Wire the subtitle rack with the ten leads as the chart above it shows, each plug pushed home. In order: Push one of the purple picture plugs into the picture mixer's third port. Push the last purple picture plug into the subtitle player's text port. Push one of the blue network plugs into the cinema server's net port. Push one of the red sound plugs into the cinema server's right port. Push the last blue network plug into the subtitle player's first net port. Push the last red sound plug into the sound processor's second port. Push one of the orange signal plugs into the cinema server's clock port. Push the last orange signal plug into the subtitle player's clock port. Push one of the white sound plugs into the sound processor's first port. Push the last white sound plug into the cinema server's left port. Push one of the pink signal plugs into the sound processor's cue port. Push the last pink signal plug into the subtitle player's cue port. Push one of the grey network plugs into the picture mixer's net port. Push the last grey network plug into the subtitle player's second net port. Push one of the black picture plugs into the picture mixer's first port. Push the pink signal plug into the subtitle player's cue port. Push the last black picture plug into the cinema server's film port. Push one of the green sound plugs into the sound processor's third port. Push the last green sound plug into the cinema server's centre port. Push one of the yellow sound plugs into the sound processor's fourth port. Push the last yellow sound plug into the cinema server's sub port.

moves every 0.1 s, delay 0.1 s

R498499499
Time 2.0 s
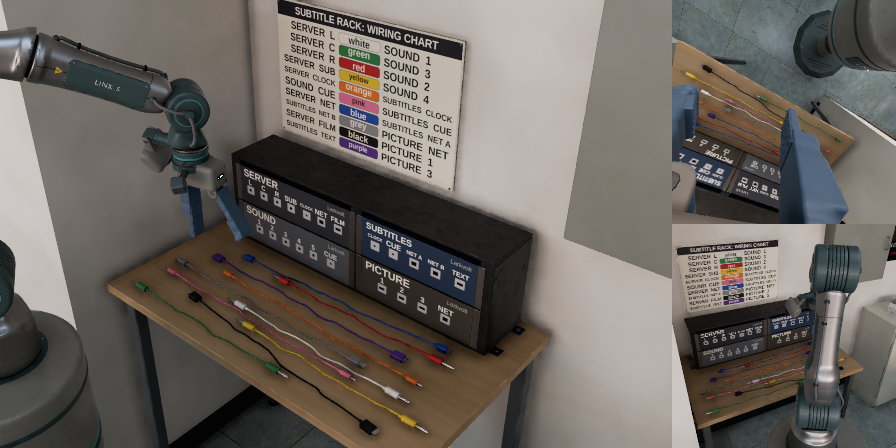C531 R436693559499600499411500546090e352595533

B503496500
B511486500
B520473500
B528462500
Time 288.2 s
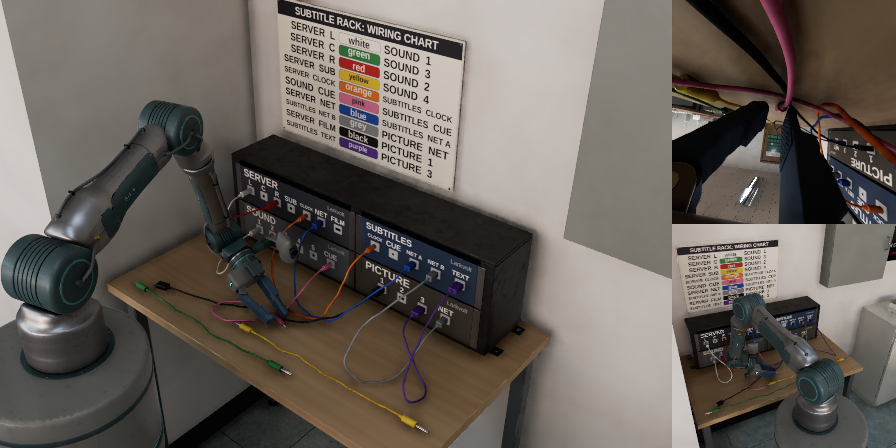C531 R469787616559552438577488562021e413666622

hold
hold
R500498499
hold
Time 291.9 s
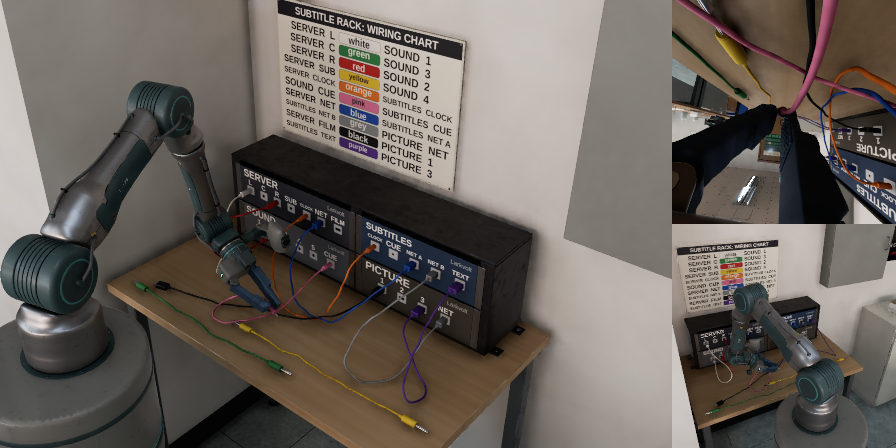C531 R465773610565552444570487570011e409647616

R502469481500480500500
R503469480500480500500
R507470479500481500500
R511471480500481499500
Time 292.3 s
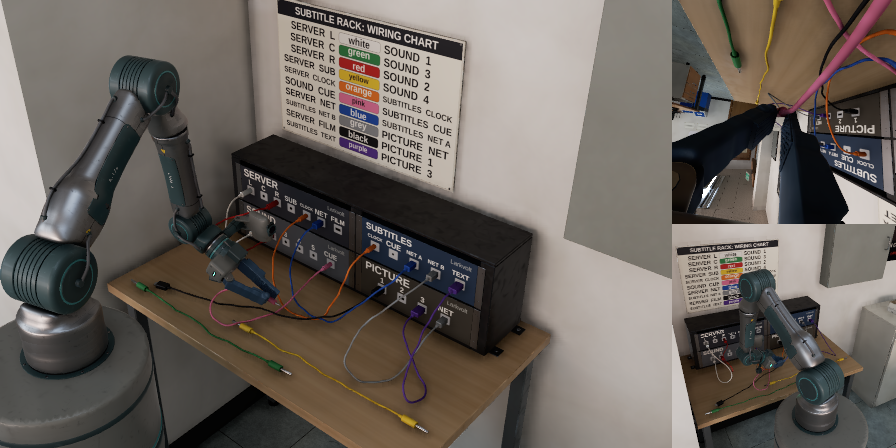C531 R466761602578552465547487587011e406632605

R516473482500480499500
R520474484500480500500
R526477487500480500500
R530481492500480500500
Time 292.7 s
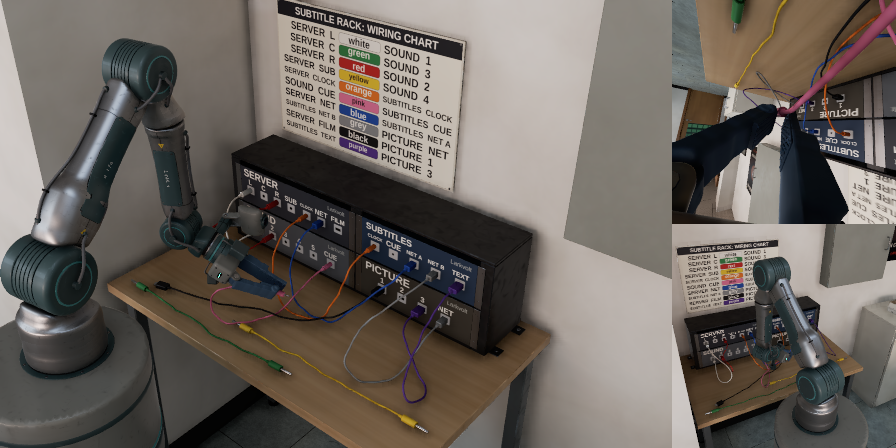C531 R473750596584553488522487597011e411621590

R533487498500480499500
R535490503500480499500
R536493508500480499500
R535494511500480500500
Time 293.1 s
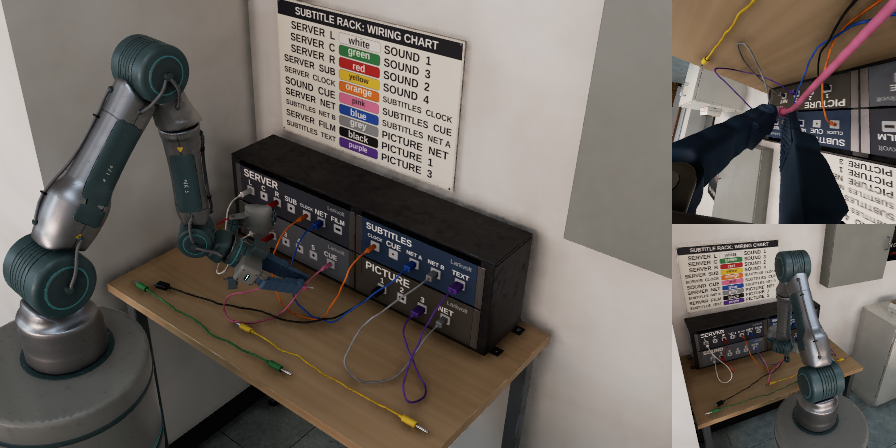C531 R487746595584552512494487599011e421618576

R534497514500479500500
R533498516500479500500
R532500518500479500500
R531500520501479500500
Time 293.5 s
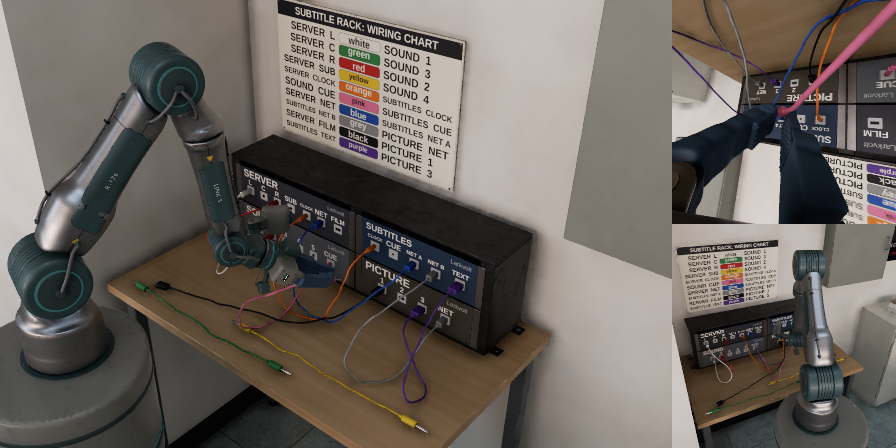C531 R501745601577553535467487593011e430619566

R530502521501479500500
R529503522500479500500
R528503523500479500500
R527502524500479500500
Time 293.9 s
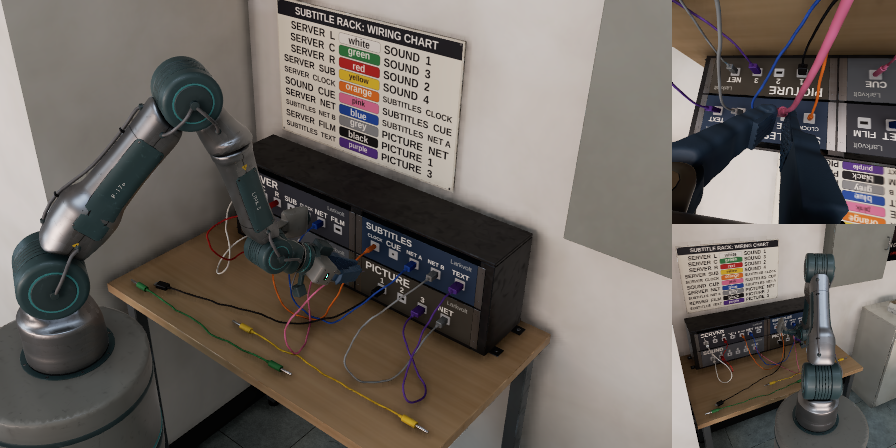C531 R513747610564553556441486580011e439625560

R526503525500480500500
R524503526500480500500
R519502523500483500500
R513501517500486500500
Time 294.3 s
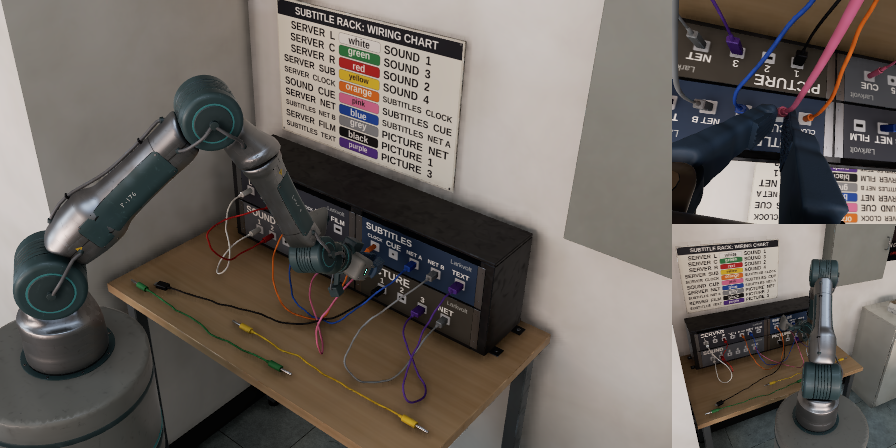C531 R524749619546553571422486561011e448633558

R506499510501492500500
hold
hold
hold
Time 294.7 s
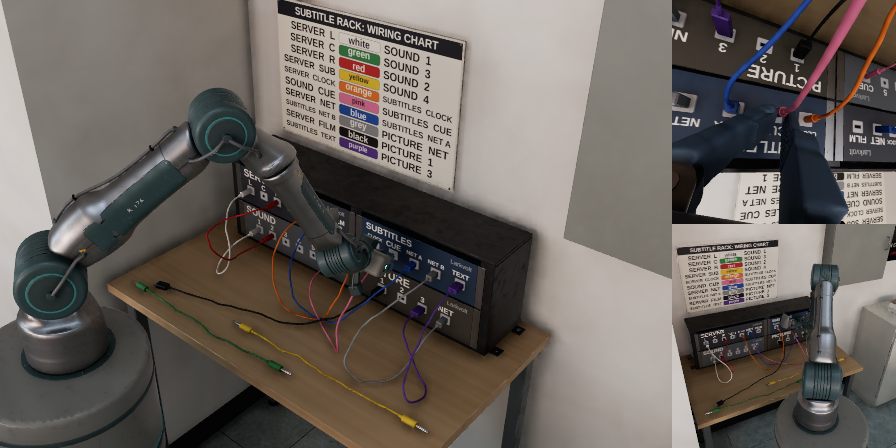C531 R526749622538553576416486553011e450636558

hold
hold
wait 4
R498498500500499500500
hold
